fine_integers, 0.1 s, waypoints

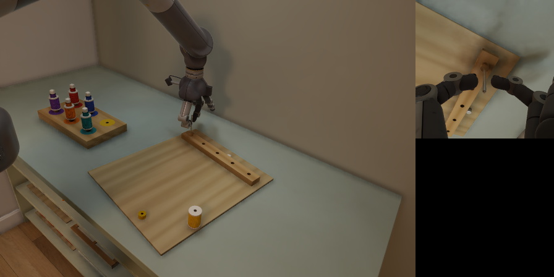R 746 -54 81, 0 0 -100, 99 11 0, 19, tips 0 -23 158, 30 122 160, 0 20 160, -30 125 157. Base. Camera -55 -521 606, 76 37 -53, 49 -87 8
74627,-5394,8089,-20904,-23448,43,1943,0,-2276,15812,3034,12176,15963,0,1997,16038,-3034,12475,15699,0,0,0

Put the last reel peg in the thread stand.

74597,-5507,4729,-20931,-23496,-5,732,0,-1654,15815,3034,12517,15632,0,1259,16042,-3034,12503,15677,-9,0,-1
